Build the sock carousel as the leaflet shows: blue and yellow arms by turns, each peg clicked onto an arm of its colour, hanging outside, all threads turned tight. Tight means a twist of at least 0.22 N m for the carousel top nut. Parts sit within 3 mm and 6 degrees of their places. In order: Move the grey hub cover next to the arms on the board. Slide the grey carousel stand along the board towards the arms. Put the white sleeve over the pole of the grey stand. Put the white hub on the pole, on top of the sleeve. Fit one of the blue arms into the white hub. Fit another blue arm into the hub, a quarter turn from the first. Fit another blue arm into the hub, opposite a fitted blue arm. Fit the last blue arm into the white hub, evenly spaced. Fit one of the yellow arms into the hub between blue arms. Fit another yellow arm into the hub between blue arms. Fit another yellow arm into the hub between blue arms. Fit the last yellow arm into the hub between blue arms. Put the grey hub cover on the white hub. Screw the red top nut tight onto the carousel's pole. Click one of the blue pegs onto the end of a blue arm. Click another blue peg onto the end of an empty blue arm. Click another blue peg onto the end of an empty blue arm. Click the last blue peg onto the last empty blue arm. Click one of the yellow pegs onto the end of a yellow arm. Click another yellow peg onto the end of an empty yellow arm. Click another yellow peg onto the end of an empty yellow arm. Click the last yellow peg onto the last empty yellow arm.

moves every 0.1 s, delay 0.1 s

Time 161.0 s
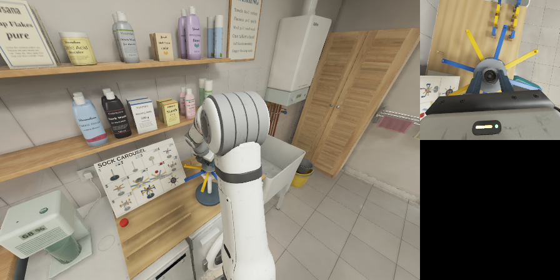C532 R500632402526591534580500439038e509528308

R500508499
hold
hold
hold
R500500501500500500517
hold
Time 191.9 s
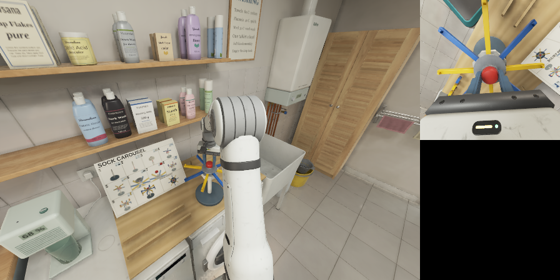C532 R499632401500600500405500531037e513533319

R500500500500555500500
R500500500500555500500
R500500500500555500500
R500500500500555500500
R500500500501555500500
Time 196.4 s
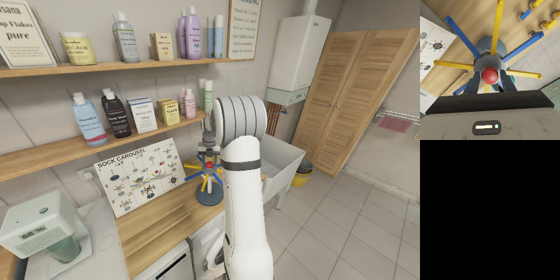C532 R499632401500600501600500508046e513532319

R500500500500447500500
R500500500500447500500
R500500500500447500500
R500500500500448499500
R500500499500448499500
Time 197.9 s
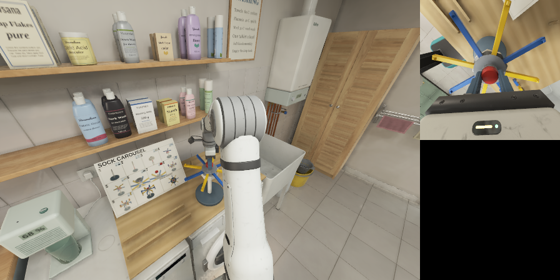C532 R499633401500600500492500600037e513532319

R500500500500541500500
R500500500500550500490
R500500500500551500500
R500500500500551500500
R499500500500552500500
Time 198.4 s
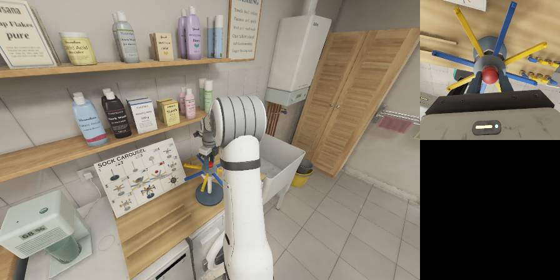C532 R499633401500600500566500575036e513533319

R499500500500552500500
R499500500501552500500
R499500501501551500500
R499500501500551500500
R499500501500552500500
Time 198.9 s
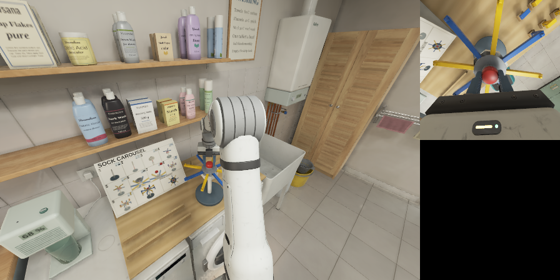C532 R499633401500600500599500488036e513533319

R499500501501552500500
R499500501501551500500
R500500501500551500500
R500500501500552500500
R500500501501551500500
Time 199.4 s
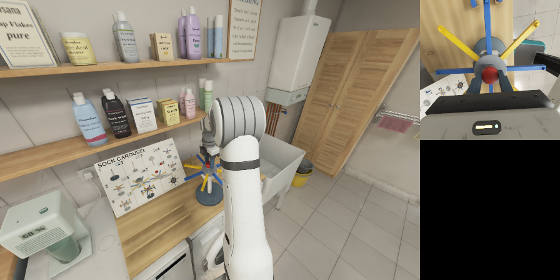C532 R499633401500600500546499411036e513533320

R500500501501544500500
R500500501501537500500
R500500501501532500500
R500500501500528500500
R500500501500527500500
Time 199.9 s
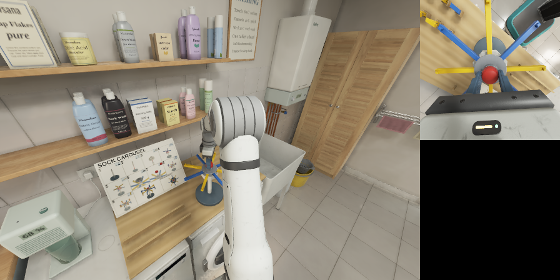C532 R499633401501600499476500403036e513533320

R500500501501526500500
R500500501501517500500
hold
hold
R501500501500502500510
hold
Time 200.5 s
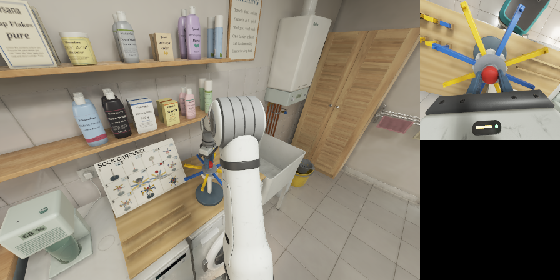C532 R499633401500600499451500413036e513533320

hold
hold
hold
hold
hold
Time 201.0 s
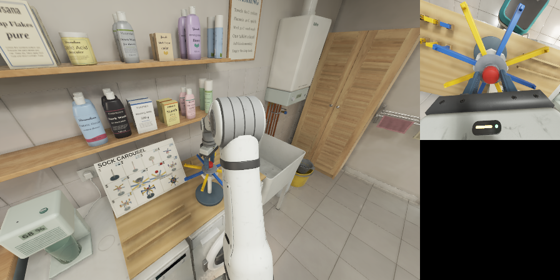C532 R499633401500600499449500414046e513533320

hold
R500489500
R499479502500499500500
R499477512500495500500
R499482526500489500493
R504490542500480500500
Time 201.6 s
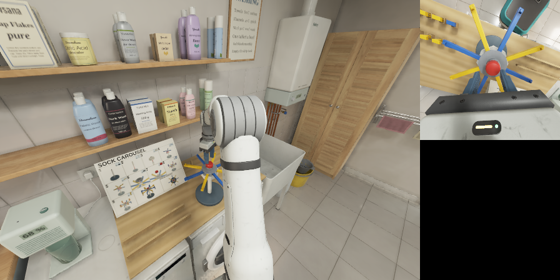C531 R499625405500600500454500411046e513532320

R511498552500472501489
R522511551500468502500
R531524545501467503497
R536534534501469505500
R538541525500471505500
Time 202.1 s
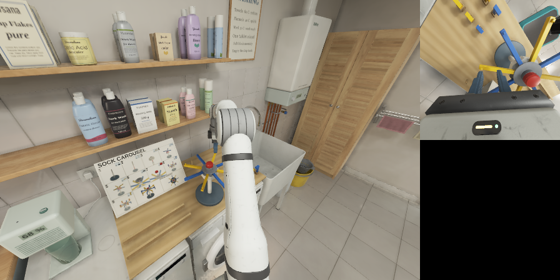C532 R509630430497600499507499400030e516546339

R538546517499473506500
R536549510498475506500
R533550503498478506500
R528547498497481506500
R519537495497486505500
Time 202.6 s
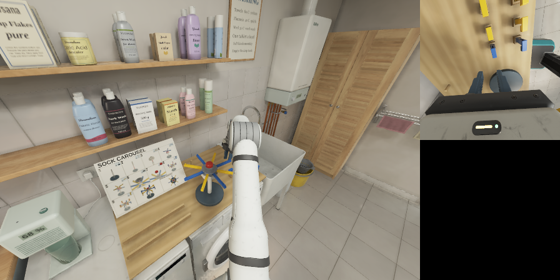C532 R528655436487599492551500414030e527562354

R511526495498491503500
R504513496499496502500
hold
R500500500500500500500
R500499500
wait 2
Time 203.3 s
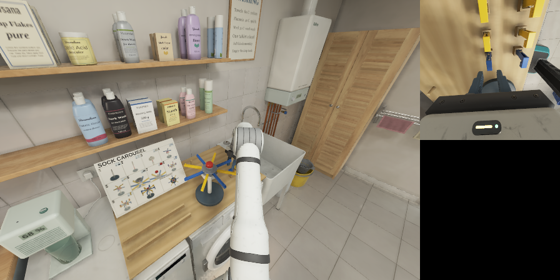C532 R533665435484598487561500421030e532570358

hold
R500499499
hold
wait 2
R500508501
R500517501
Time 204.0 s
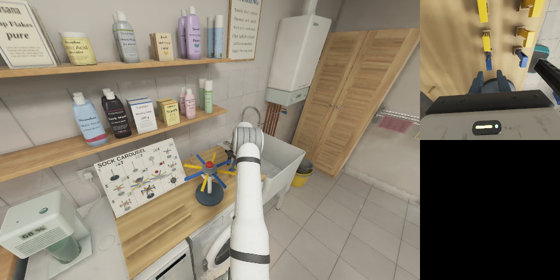C532 R533665434484598487561500421030e531569358

R500520500
R500517500
R500510499
R500503500
hold
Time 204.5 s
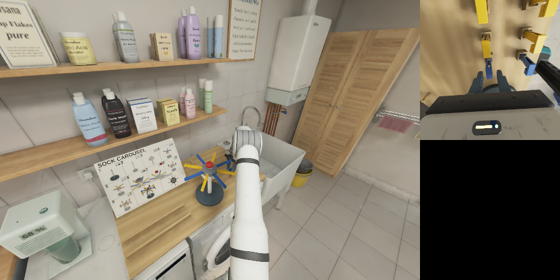C532 R533673434484598487561500421030e532573361

R500499500500500500470
hold
hold
hold
hold
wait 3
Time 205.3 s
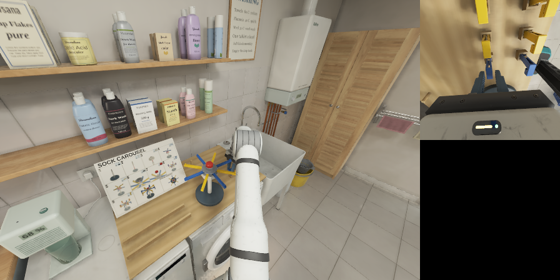C532 R533673435484598487561500421019e532573361

hold
hold
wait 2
R500490500
R499478501501499500500
R496467504502495498500
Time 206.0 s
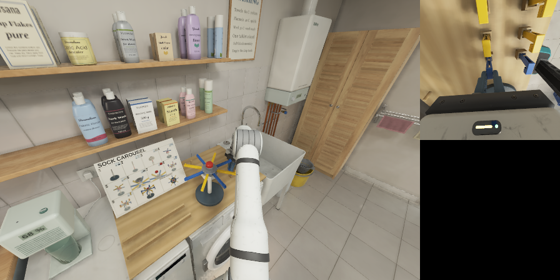C532 R533670435484598487561500421013e532573360

R490460507503490497500
R483454510504484495500
R476451511505478495500
R470452509505472495500
R464455507505468496500
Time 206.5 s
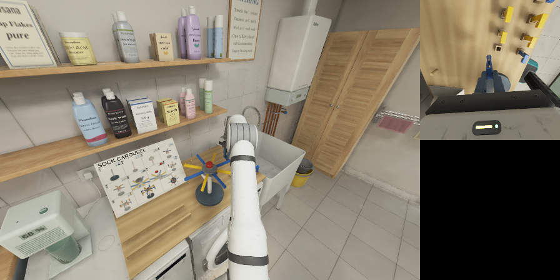C532 R524647439494599492581500442013e525564356

R458461503505465498500
R453468500503462499500
R451477495501460500500
R450486491498460500500
R451494485495462499500
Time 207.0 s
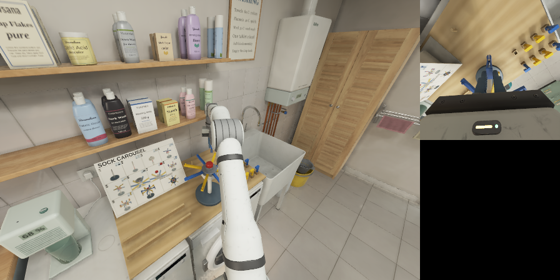C532 R500629439501600496600500508013e512558351

R454501481492466498500
R466505482490476496500
R480507485491487496500
R492508491494495497500
R498508496
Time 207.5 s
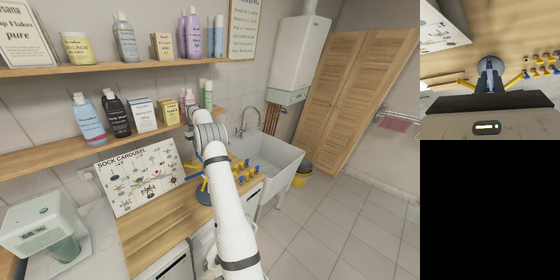C532 R482631431510598483586500552013e500562351

R500505499
R500502500
hold
hold
R501506499
R501512499
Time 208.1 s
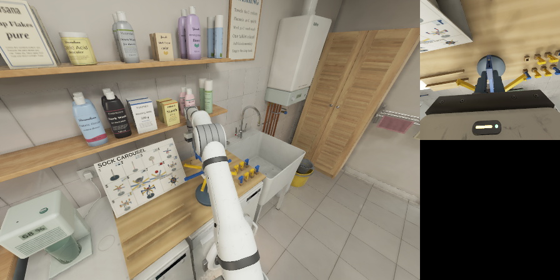C532 R481633430511598482586500552013e499563352

R501514500
R501515500
R501514500
hold
hold
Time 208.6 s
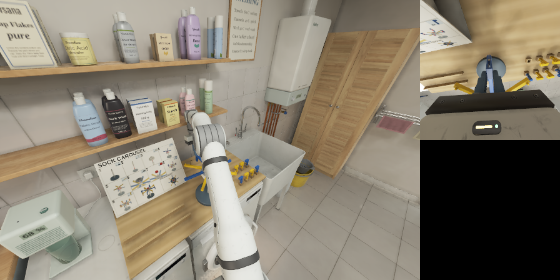C531 R481637431511598483586500552013e499564353

R501505500
R501502500
R501498500
R500496499
R500496499
hold
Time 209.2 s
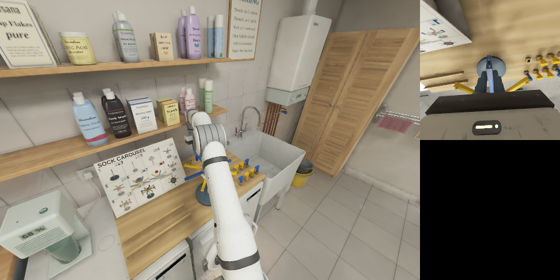C532 R482636430511598482586500552013e499563352

hold
R501502500
R501507500500500500515
R501507500
hold
hold
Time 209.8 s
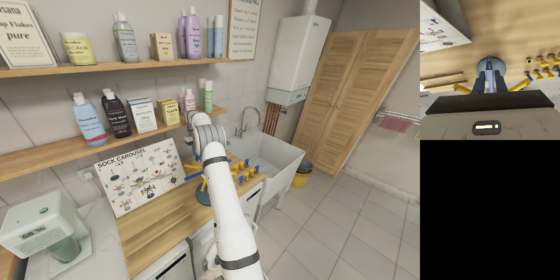C532 R482638430511598482586500552026e499564353

hold
R500500499
hold
hold
R499490502500501501500
R500481505501504501500
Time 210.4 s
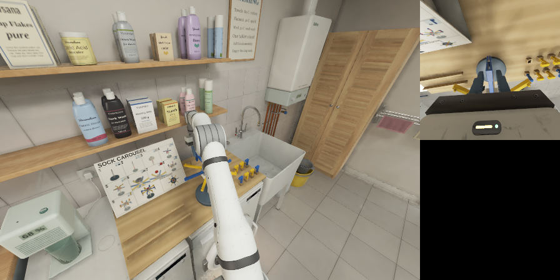C532 R482638430511598482586500552028e499564353

R511481510504512502500
R524487514507521503500
R541496519509528503500
R553504522510530502500
R559510522510529501500
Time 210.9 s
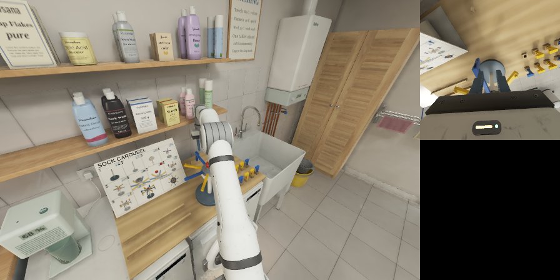C532 R491631436503599490597500525028e506561352

R560514521509527501500
R560517519508525500500
R559520519507524498500
R558523518507524497500
R558525517507524497500
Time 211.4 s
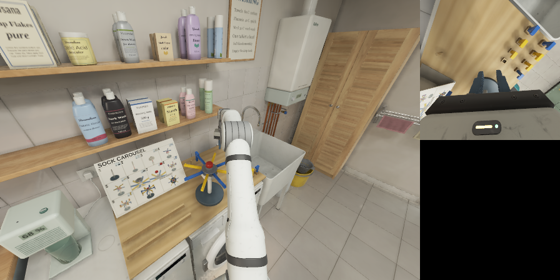C532 R524639448501600505597500474028e521562354

R558527516506524497500
R556530516505523497500
R552533515505523496500
R546534513504522496500
R534528509503518497500
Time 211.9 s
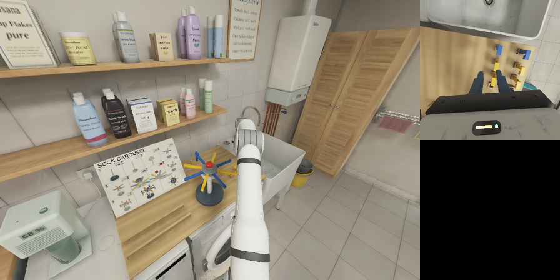C532 R554655456511599512576500435028e534574361

R521521505502513498500
R510511502
R502503501501501499500
hold
hold
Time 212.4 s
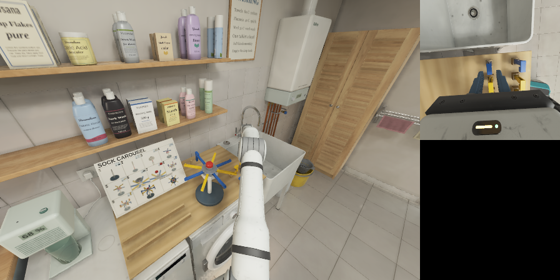C532 R565665459516598513561500421028e538583364

hold
hold
R500509500
R500517500
R500521500
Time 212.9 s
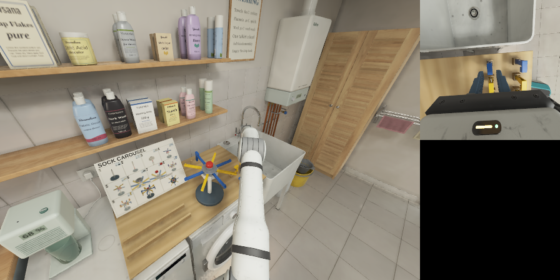C532 R565667460516598513561500421028e538583365

R500518500
R500510499
hold
R500500500
R500500500500501500472
hold
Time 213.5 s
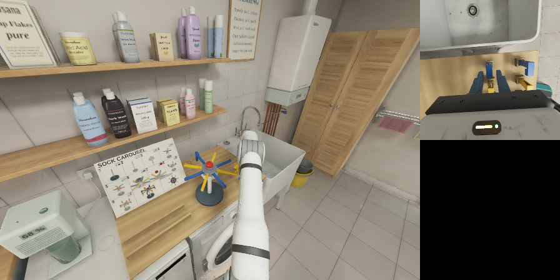C532 R565673459516598513561500421028e538586366

hold
hold
hold
hold
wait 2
R500489500
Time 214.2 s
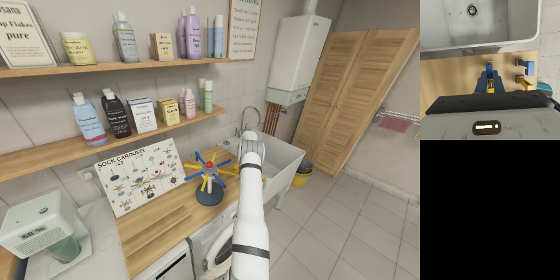C532 R565673459517598513561500420013e538586366

R499477499
R493465494501500499500
R486459488501501498500
R479453480501502497500
R474452474502503497500
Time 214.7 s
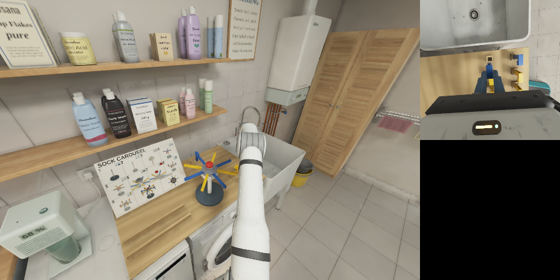C532 R561657456519597514560500420013e536576361

R471454469502503498500
R469459465501503498500
R467465461500503499500
R465471458499504500500
R465478456498504501500
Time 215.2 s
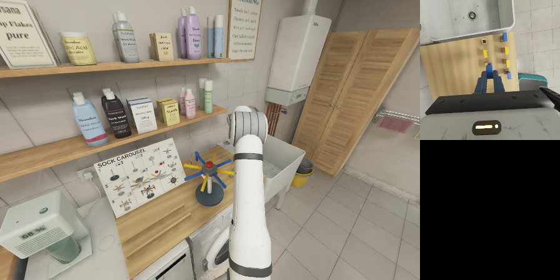C532 R544635437523596516555501417013e526550343

R466485456498503503500
R472493464497502504500
R480500474496502505500
R490506487
R497508496
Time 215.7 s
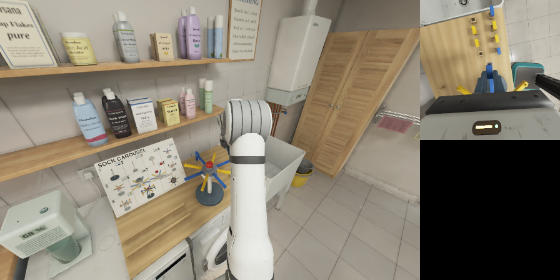C532 R529631419519598511551500414013e520537328

hold
hold
R500500501
hold
hold
hold
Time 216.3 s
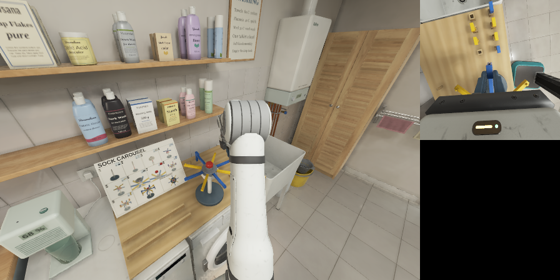C532 R529632418518598510551500414013e520537328

R500504500
R500508500
R500510500
R500511500
R500511500
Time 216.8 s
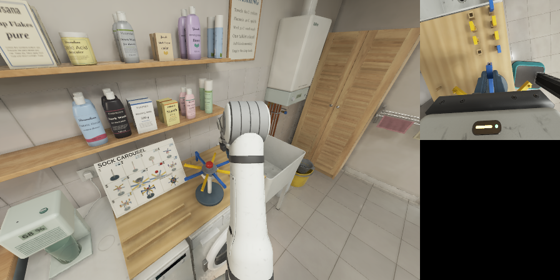C532 R529636418518598510551500414013e520538329

R500513500
R500512500
hold
hold
R500501500
R500496500
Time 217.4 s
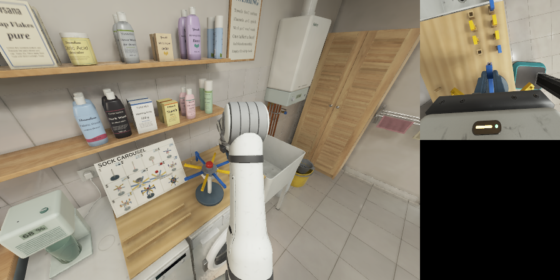C531 R529638419518598511551500414013e519539330

R501496500
hold
R501497500
hold
R501499500
R501503500
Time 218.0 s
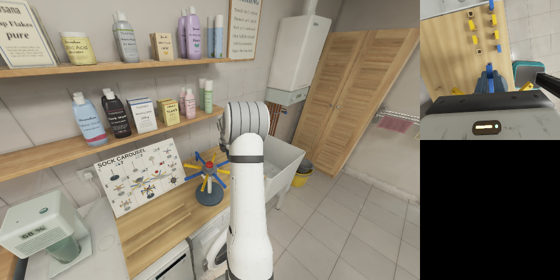C532 R529637418518598510551499414013e520538329

R501508500500500500515
R500507500
R500506500500500500500
hold
hold
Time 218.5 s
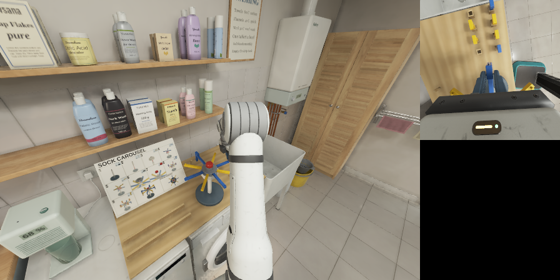C532 R529639418518598511551500414022e520539330

hold
hold
R500500500
hold
hold
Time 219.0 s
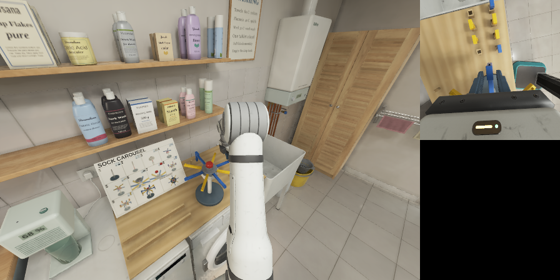C532 R529639418518598511551500414028e520539330

R499490500
R501481501499499501500
R512481506497497504500
R526488514496496507500
R540504522495496508500
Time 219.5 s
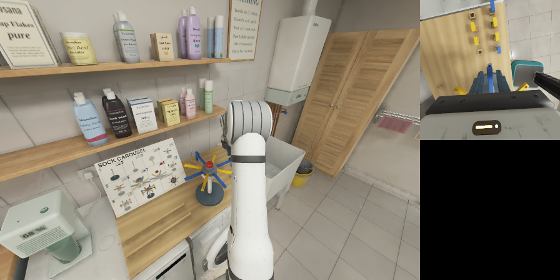C531 R532632421514599509554500416028e521538330

R548517525495496507500
R550527524496496505500
R549533522497497504500
R547537521498498503500
R545539520499498502500
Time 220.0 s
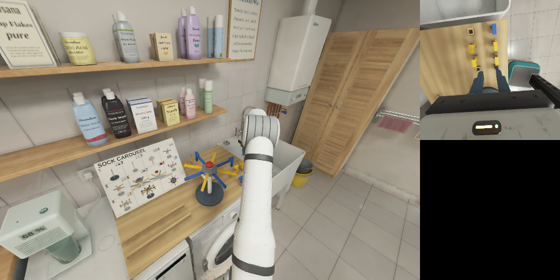C532 R558644433502600501559500419028e535553345

R543540518499498501500
R539539515500499501500
R529531511
R518522507
R508510503
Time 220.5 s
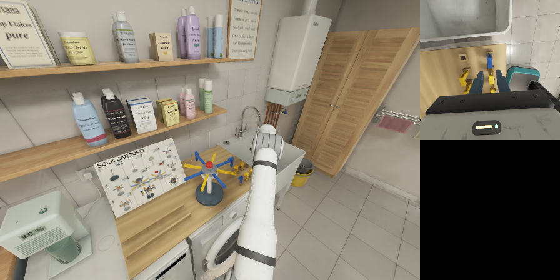C532 R577663441499600500561500421028e548575357

hold
hold
R500500499
R500502500
R500509500
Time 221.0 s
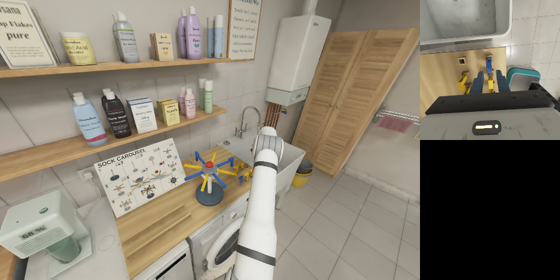C532 R579665441500600500561500421028e550577358

R500516501
R500520500
R500518500
R499510500
R500503500
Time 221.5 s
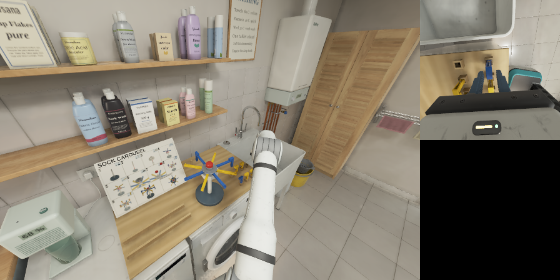C532 R579674442500600500561500421028e550581360

hold
R500499500500500500472
R500499500
hold
hold
hold
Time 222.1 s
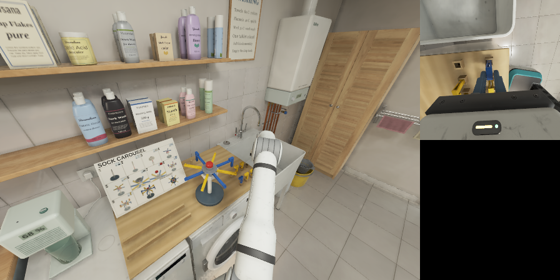C532 R579674442500600500561500421014e550581360

hold
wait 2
R500489500
R499478499500498499500
R496468492501490498500
R492463483502481498500
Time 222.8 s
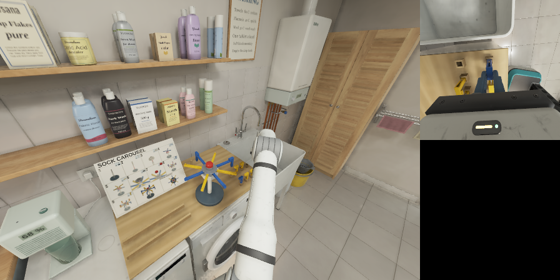C532 R578669442501600500562500421013e550579359

R486458476503473497500
R480455471504468497500
R474455468505465497500
R470457467505465498500
R467461467504465499500
